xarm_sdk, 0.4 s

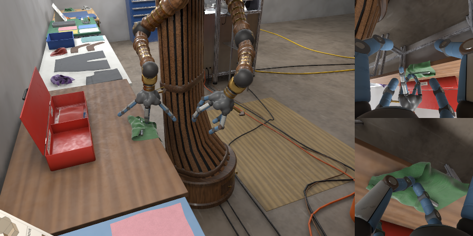R -74 -522 881, -12 -7 -99, 47 -88 0, 1, tips 0 -10 179, 146 0 157, 0 10 179, -146 0 158. L 241 -474 932, -56 -12 -82, 71 -57 -40, 119, tips 0 70 179, 70 0 179, 0 -69 179, -69 0 179. Base. Camera 654 -1505 1599, -42 75 -51, 88 47 -3
right.set_servo_cartesian([-74.4, -521.8, 880.8, 179.8, 8.0, 27.9])
right.set_gripper_position(4)
right.move_thumb(0.0, -10.1, 178.8)
right.move_index(145.7, -0.2, 157.5)
right.move_middle(-0.2, 10.4, 178.7)
right.move_ring(-145.9, 0.2, 157.7)
left.set_servo_cartesian([240.9, -474.0, 932.2, -154.0, 23.9, 62.3])
left.set_gripper_position(519)
left.move_thumb(0.0, 69.6, 178.7)
left.move_index(69.6, 0.1, 178.5)
left.move_middle(0.0, -69.4, 178.6)
left.move_ring(-69.2, 0.0, 178.6)
base.move(0.0, 0.0, 0.0)

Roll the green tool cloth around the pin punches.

right.set_servo_cartesian([-76.4, -518.7, 881.4, 179.8, 8.0, 27.9])
right.set_gripper_position(55)
right.move_thumb(0.0, -17.8, 178.9)
right.move_index(146.1, -0.2, 157.2)
right.move_middle(-0.2, 18.0, 178.9)
right.move_ring(-146.3, 0.2, 157.4)
left.set_servo_cartesian([240.9, -473.9, 932.2, -154.0, 23.9, 62.3])
left.set_gripper_position(520)
left.move_thumb(0.0, 69.2, 178.8)
left.move_index(69.2, 0.1, 178.6)
left.move_middle(0.0, -69.8, 178.6)
left.move_ring(-68.9, 0.0, 178.6)
base.move(0.1, -0.1, 0.0)
